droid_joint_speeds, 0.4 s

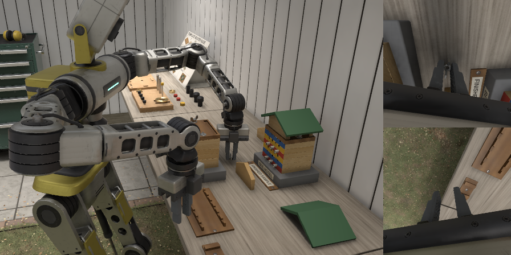R joints 112 62 -116 116 -84 80 75, 390 -270 132, 0 0 -100, 41 91 0, 26. L joints 93 47 -114 99 -91 68 -25, 449 235 27, 0 0 -100, 97 24 0, 14. Torso joints 436. Base. Camera 559 -944 666, -20 89 -41, 97 22 1

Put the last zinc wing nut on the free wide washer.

[0.01, 0.00, 0.01, 0.00, 0.01, 0.01, 0.00, 0.76, 0.50, 0.08, 0.15, 0.19, 0.37, 0.46, 0.16, 0.92, -0.005, 0.000, 0.000, 0.000]
